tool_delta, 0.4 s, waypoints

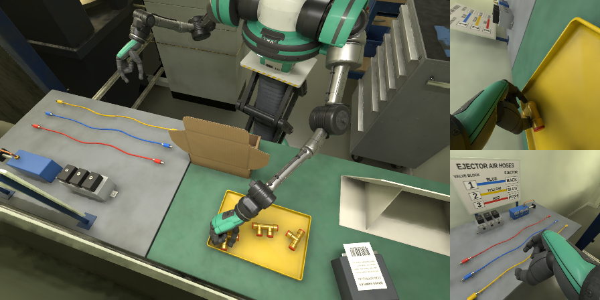R -383 585 733, 16 82 -55, -96 0 -28, 25, tips 15 19 125, 15 74 126, 6 43 74, -10 41 66, -21 39 59. L -31 765 149, -6 81 -59, 99 0 -10, 19, tips 14 -23 125, 15 -71 126, 6 -44 74, -10 -40 66, -21 -39 60. Base. Camera 783, -3 84 55, 100 3 0

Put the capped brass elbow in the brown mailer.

R500500500500500500499t500500500i500500500m500501499r500500499l499501499 L498499497500499500481t501487497i501514497m500500499r500500499l500500499 B500500500
